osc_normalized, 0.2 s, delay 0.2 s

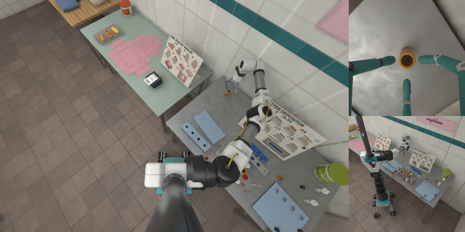R 664 -479 100, 0 0 -100, -46 -89 0, 48, tips 0 -30 200, 27 15 199, -26 15 199. Base. Head 0 69. Camera 38 -11 1095, 36 1 -93, 0 -100 -1

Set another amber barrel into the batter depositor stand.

[0.011, 0.000, -0.086, 0.000, 0.000, 0.000, 0.45, 0.000, 0.000, 0.000, 0.000, 0.000, 0.000, 0.000, 0.000, 0.000, 0.000, 0.000, 0.000, 0.000, 0.000]
